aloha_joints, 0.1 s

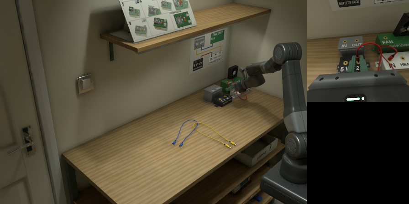R joints 31 42 75 67 28 -83, 679 -296 96, 82 0 -57, 0 -100 -1, 11. Torso joints 413. Base. Camera -373 1338 1021, 64 -60 -48, -68 -73 0
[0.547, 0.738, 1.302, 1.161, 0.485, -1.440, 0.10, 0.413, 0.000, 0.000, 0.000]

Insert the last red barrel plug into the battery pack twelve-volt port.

[0.540, 0.766, 1.285, 1.181, 0.478, -1.458, 0.00, 0.413, 0.000, 0.000, 0.000]
